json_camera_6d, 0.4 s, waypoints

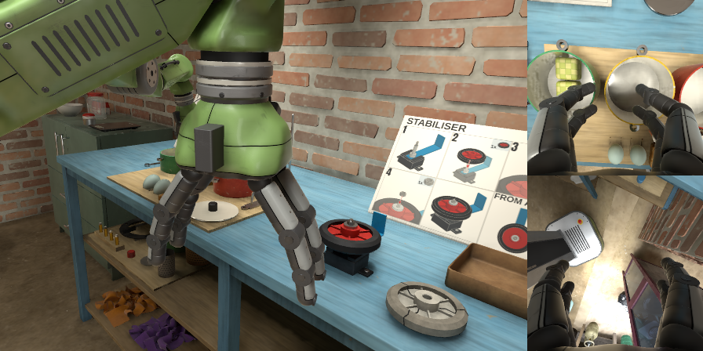R -27 78 345, -2 94 34, 93 14 -33, 126, tips 18 -74 147, 18 74 147, -18 74 147, -18 -74 147. L -227 -98 1230, 13 87 48, 75 23 -62, 57, tips 18 36 147, 18 -36 147, -18 -36 147, -18 36 147. Base. Camera 396, 4 -95 -29
{"right": {"position": [-0.027, 0.078, 0.345], "rotation": [0.355, -0.307, 0.883, 0.935, 0.141, -0.326], "gripper": 0.126, "thumb": [0.018, -0.074, 0.147], "index": [0.018, 0.074, 0.147], "middle": [-0.018, 0.074, 0.147], "ring": [-0.018, -0.074, 0.147]}, "left": {"position": [-0.227, -0.098, 1.230], "rotation": [0.651, -0.436, 0.621, 0.748, 0.232, -0.621], "gripper": 0.057, "thumb": [0.018, 0.036, 0.147], "index": [0.018, -0.036, 0.147], "middle": [-0.018, -0.036, 0.147], "ring": [-0.018, 0.036, 0.147]}, "base": [0.000, 0.000, 0.000]}

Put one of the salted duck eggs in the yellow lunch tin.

{"right": {"position": [-0.029, 0.076, 0.348], "rotation": [0.354, -0.307, 0.884, 0.935, 0.137, -0.327], "gripper": 0.126, "thumb": [0.018, -0.074, 0.147], "index": [0.018, 0.074, 0.147], "middle": [-0.018, 0.074, 0.147], "ring": [-0.018, -0.074, 0.147]}, "left": {"position": [-0.248, -0.088, 1.212], "rotation": [0.653, -0.453, 0.607, 0.743, 0.232, -0.627], "gripper": 0.054, "thumb": [0.018, 0.034, 0.147], "index": [0.018, -0.033, 0.146], "middle": [-0.018, -0.034, 0.147], "ring": [-0.018, 0.034, 0.147]}, "base": [0.000, 0.000, 0.000]}
